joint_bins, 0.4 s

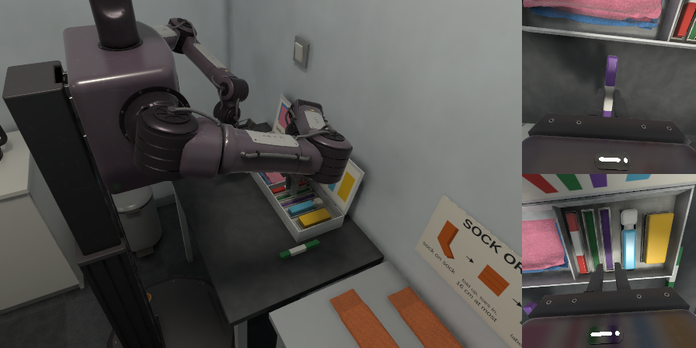R joints 75 13 -97 79 -76 -13 156, 466 -15 88, 0 0 -100, -1 -100 0, 20. L joints 74 51 -104 122 -73 -23 159, 324 178 91, -1 0 -100, 0 -100 0, 16. Torso joints 798. Base. Camera 7 -695 847, 34 68 -65, 90 -43 3

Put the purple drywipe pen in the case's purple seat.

124 191 125 196 131 115 132 47 132 68 138 74 120 146 138 24 128 128 128 128
